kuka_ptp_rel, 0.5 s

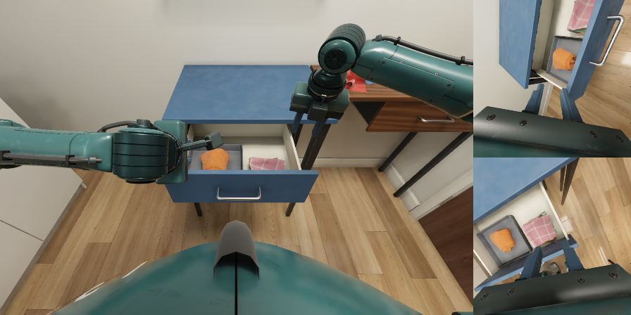R joints 86 42 -80 100 80 -92 -108, 504 -179 262, 18 0 -98, -25 -97 -4, 40. L joints 81 42 -89 138 38 -95 4, 424 117 263, 70 -1 -71, -71 0 -70, 33. Torso joints 291. Base. Head 0 48. Camera 108 0 592, 67 0 -74, 0 -100 0

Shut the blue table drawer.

R: PTP_REL {A1 -1.62, A2 10.50, A3 1.79, A4 8.54, A5 -2.56, A6 2.71, A7 5.66}
L: PTP_REL {A1 -6.59, A2 -13.23, A3 -6.54, A4 -4.48, A5 -10.02, A6 -5.88, A7 7.83}
